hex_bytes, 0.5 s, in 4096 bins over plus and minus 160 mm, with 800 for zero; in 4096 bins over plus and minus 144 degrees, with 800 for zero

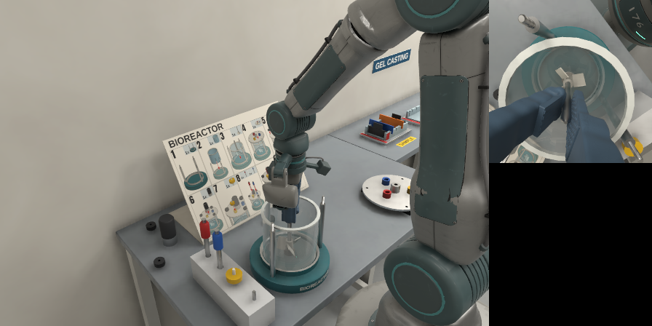R 82 546 701, 1 100 0, -33 0 -94, 8. Base. Camera 698, -2 49 87, 100 4 0

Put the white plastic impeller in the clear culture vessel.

80980083C8028007FFC1E800800800
